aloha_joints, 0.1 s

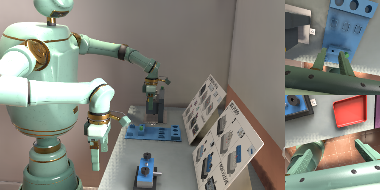R joints 37 85 -41 116 113 -101 60, 367 -436 954, 0 0 -100, 0 -100 0, 110. L joints 82 39 -88 96 109 -101 88, 491 193 917, 0 0 -100, 0 -100 0, 32. Torso joints 349. Base. Camera 562 -1246 1404, -8 96 -28, 100 9 2
[1.427, 0.688, -1.544, 1.672, 1.903, -1.756, 1.538, 0.29, 0.652, 1.478, -0.707, 2.022, 1.968, -1.758, 1.055, 1.00, 0.349, 0.000, 0.000, 0.000]

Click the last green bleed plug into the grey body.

[1.372, 0.616, -1.579, 1.712, 1.813, -1.704, 1.638, 0.29, 0.651, 1.478, -0.707, 2.021, 1.968, -1.756, 1.054, 1.00, 0.349, 0.000, 0.000, 0.000]
